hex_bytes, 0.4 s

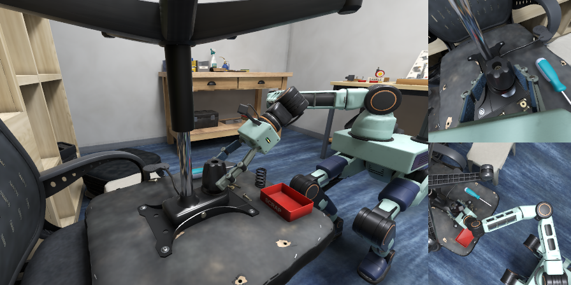R 10 260 488, -72 65 -26, -35 -1 94, 77. Base. Camera 886, 0 33 94, 100 0 0

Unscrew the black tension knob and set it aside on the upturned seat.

8127E07F34487A8B4A70C800800800
